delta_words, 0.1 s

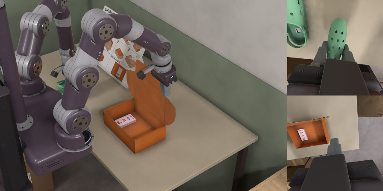R 88 1019 1386, 14 98 10, 58 0 -82, 0. L -343 1284 1770, 0 100 1, 54 0 -84, 40. Base. Camera 1349, 0 60 80, 100 0 0

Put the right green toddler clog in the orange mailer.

R left 1 near 2 tipaway 0 L right 34 up 32 near 18 cw 9 close 4 B500500500
